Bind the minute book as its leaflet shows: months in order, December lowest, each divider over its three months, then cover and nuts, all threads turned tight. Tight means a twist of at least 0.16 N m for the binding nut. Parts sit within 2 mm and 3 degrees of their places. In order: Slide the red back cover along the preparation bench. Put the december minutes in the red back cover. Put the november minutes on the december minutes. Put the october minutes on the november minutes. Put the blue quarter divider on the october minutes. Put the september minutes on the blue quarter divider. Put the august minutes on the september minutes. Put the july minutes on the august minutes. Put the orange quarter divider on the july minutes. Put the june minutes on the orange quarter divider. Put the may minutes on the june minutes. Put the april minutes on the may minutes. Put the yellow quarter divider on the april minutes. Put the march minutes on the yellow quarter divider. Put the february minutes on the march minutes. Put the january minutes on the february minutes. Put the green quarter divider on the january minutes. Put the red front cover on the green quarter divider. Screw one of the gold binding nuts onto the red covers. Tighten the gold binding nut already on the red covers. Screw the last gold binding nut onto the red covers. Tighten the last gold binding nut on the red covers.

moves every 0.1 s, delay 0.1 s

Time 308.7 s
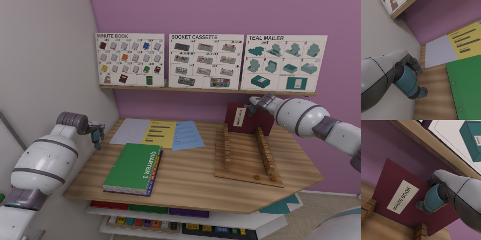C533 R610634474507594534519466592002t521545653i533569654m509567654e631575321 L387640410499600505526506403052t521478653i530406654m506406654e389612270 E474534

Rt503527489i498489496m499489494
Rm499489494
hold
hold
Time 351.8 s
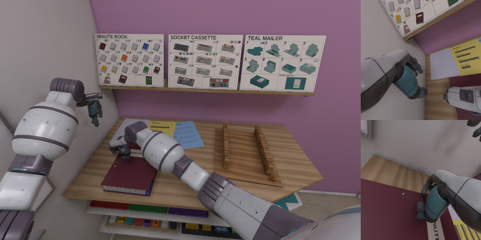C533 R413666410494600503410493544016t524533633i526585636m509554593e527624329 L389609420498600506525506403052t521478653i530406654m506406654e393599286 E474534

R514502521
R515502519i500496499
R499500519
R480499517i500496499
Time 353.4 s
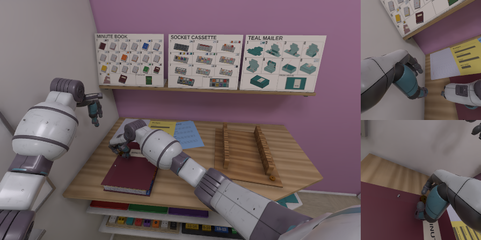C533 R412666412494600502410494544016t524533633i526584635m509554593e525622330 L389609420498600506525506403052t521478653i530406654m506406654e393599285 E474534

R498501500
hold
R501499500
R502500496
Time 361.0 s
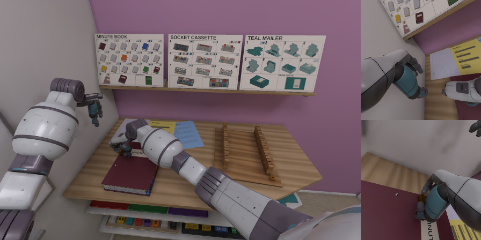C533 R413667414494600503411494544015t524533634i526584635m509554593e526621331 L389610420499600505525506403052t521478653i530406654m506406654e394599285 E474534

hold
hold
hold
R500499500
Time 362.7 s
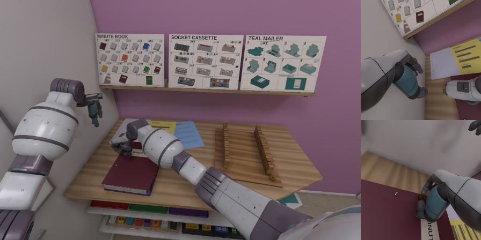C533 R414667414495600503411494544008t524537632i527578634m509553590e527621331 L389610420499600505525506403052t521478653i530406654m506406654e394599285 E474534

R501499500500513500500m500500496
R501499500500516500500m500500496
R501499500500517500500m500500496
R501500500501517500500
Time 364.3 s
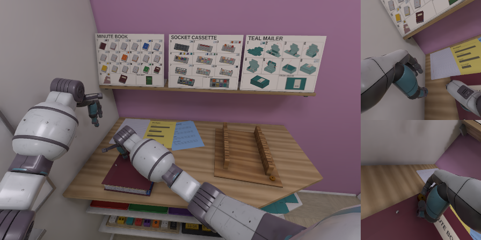C533 R414667414497600506457493590008t522538632i527578635m509556578e518630319 L389610420499600505525506403052t521478653i530406654m506406654e394599285 E474534

R499500498500515499500
R499500498501510499500
hold
Rt506515494
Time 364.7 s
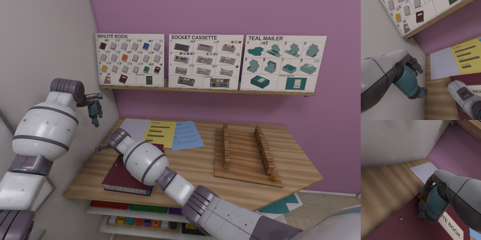C533 R414667414498600506473493596008t521538632i527578635m509556578e515630318 L389610419499600505525506403052t521478653i530406654m506406654e394599285 E474534

hold
R499500498500501500500
R499500498500508500500
R499500498500514500500
R499500498500511499500
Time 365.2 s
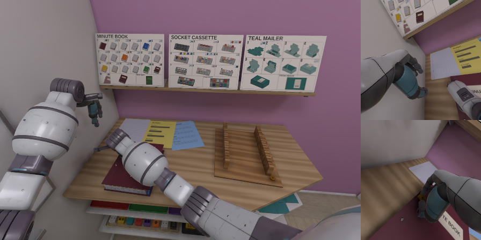C533 R414667414499600506483493598008t522538632i527578635m509556578e512630316 L389610419499600505525506403052t521478653i530406654m506406654e394599285 E474534

R499500498500505499500t507515494
hold
hold
Rt507517493i502483492
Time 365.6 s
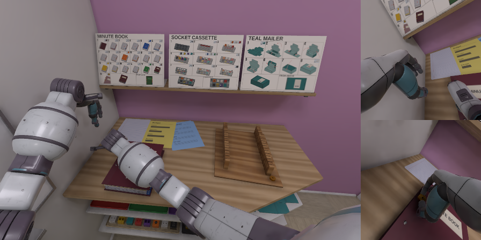C533 R414667413500600506486494599008t522538632i527578635m509556578e511630316 L389610419499600505525506403052t521478653i530406654m506406654e394599285 E474534

R499500499500501500500t507517493
R500500499500506500500
R500500499500512500500
R500500499499515500500
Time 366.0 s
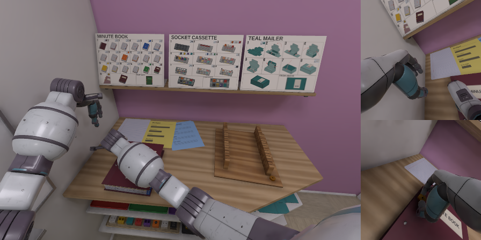C533 R414667413500600506494494600008t522538632i526578635m509556578e508630315 L389610419499600505525506403052t521478653i530406654m506406654e394599285 E474534

R500500499500514500500
R500500499500510500500
hold
hold
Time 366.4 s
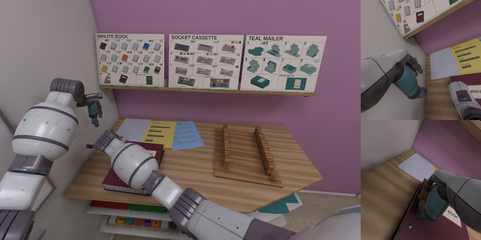C533 R414667413500600506507494600009t521538632i526578635m509556578e504629314 L389610420499600505525506403052t521478653i530406654m506406654e394599285 E474534

Rt509518492
Rt506514495i502487494
R499500499t501505498i501495498
Rt497500500i500501500
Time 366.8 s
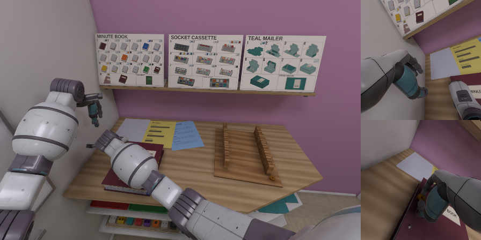C533 R415667413500600506508494600008t525538632i526578635m509556578e504629314 L389609420499600505525506403052t521478653i530406654m506406654e394599285 E474534

Rt497499500
Rt498499500
Rt500499500i500500499
Rt500496500i500502499
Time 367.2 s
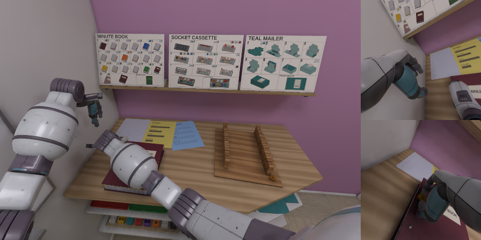C533 R414667413500600506508494600011t521537633i526581636m509556578e504629314 L389610420499600505525506403052t521478653i530406654m506406654e394599285 E474534

Rt501492502i499506499m500499504
Rt502492501i499507500m500500507
Rt502497500i499505500m500500507
Rt502500499i500501500m500500508
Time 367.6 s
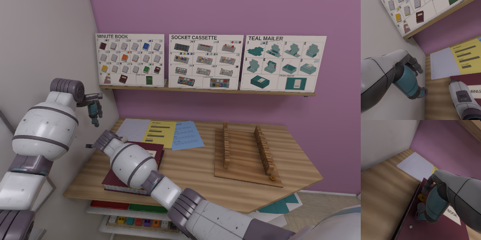C533 R414667413500600506508494600023t523528633i525588635m509555585e504629314 L389610420499600505525506403052t521478653i530406654m506406654e394599285 E474534

Rm500500507
R500499500m500499506
hold
R500498500
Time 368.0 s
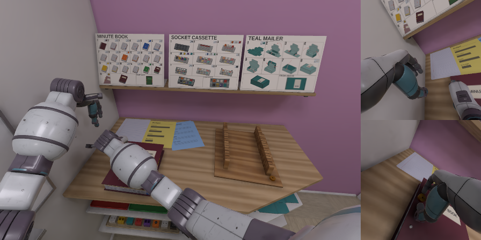C533 R414667413500600506508494600021t524529633i525587635m509554592e504629314 L389610420499600505525506403052t521478653i530406654m506406654e394599285 E474534

R500494500
R500490500
R500491500
hold
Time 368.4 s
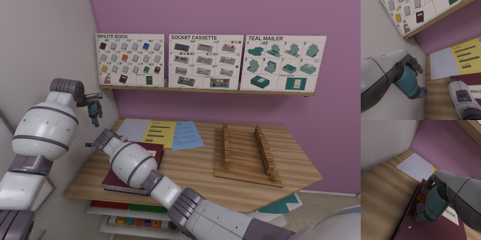C533 R414664413500600506508494600021t524529633i525587635m509554592e504628315 L389609420499600506525506403052t521478653i530406654m506406654e394599285 E474534

hold
hold
hold
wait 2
R499500500
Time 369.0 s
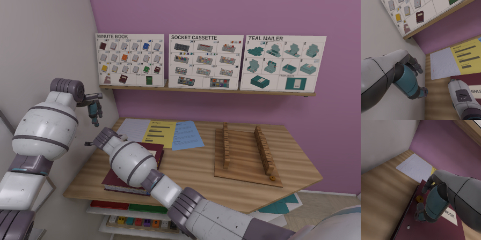C533 R414663413500600506508494600021t524529633i525587635m509554592e504628315 L389610420499600505525506403052t521478653i530406654m506406654e394599285 E474534

hold
hold
hold
R507494499
R516487498500499500500e517504505
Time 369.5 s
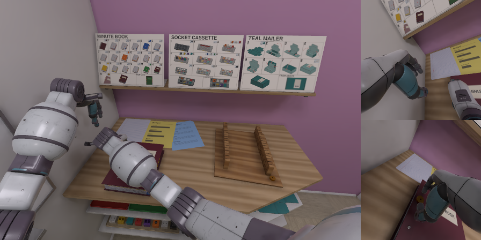C533 R415663413500600506508494600021t524529633i525587635m509554593e505628315 L389610419499600505525506403052t521478653i530406654m506406654e394599285 E474534

R530483496501497499500e539506513
R542485494501494499500e548513507
R555490491501490498500e556520497
R562493490501487498500
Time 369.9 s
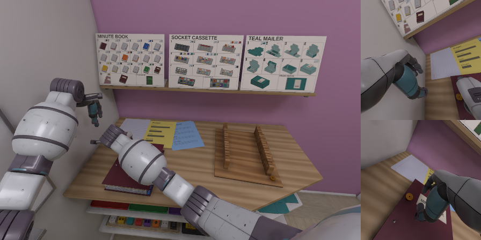C533 R428657411501600508502492600021t524529633i525587635m509554593e523634316 L389610419499600505525506403052t521478653i530406654m506406654e394599285 E474534

R566495490502485497500
R567498490502484496500
R567500489502483496500
R567499490502482497500e582498492
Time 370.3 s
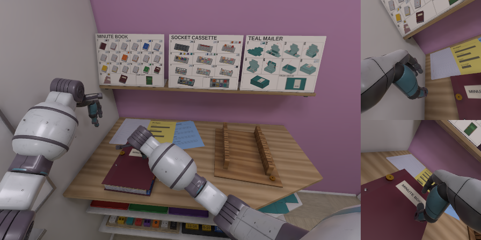C533 R455655407504599512479489597021t524529633i525587635m509554593e554640313 L389610420499600505525506403052t521478653i530406654m506406654e394599285 E474534

R567499490502482497500e584491491
R567499490502483497500e583485489
R567499489502483497500
R567499489502483497500
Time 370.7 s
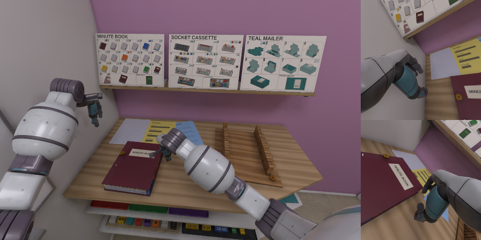C533 R483654403504598518455486588021t524529633i525587635m509554593e589634308 L389609419499600506525506403052t521478653i530406654m506406654e394599285 E474534

R566499489502482497500
R567500489501482497500
R567499490501483497500
R567499490502483497500
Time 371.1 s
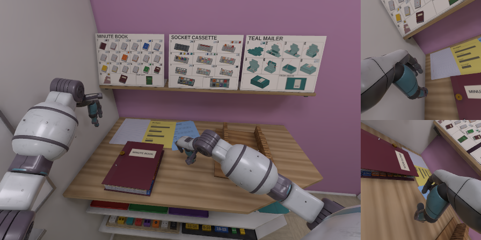C533 R514654398504597523431486571021t524529633i525587635m509554593e622616300 L389609419499600506525506403052t521478653i530406654m506406654e394599285 E474534

R563499491502484497500
R558499491502485498500
R548499493501487498500
R537499495500490499500
